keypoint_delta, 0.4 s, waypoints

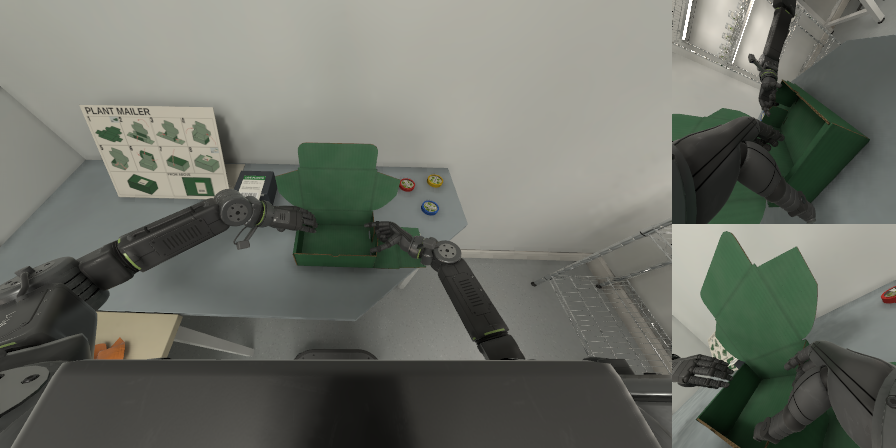R 101 561 333, -98 20 -10, -10 5 99, 51, tips 14 -5 104, 12 81 106, 5 36 61, -8 34 56, -18 33 50. L -111 545 347, 11 93 34, -99 10 4, 81, tips 13 9 104, 18 -87 105, 3 -88 106, -10 -87 102, -23 -85 87. Base. Head 0 56. Camera 637, 0 83 56, 100 0 0

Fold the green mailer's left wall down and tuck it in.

R501503500501497496500499505t499500500i499501499m500501501r500500500l500500500 L527481513488508450484508498t500502500i500498499m500499500r500497500l500497498 B500499500
